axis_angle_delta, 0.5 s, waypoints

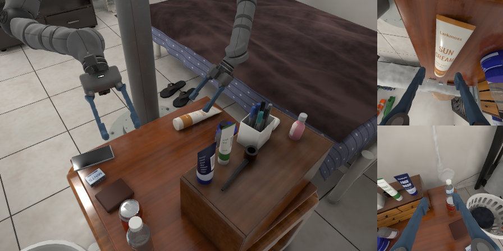R 695 -251 319, 84 5 -54, 6 -100 0, 68. L 453 114 87, 11 -70 -71, 99 15 0, 80. Camera 1197 -306 812, -63 31 -71, 43 90 1

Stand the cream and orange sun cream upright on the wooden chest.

right position: 0.0 0.0 0.0
left position: 1.5 -4.2 -6.4
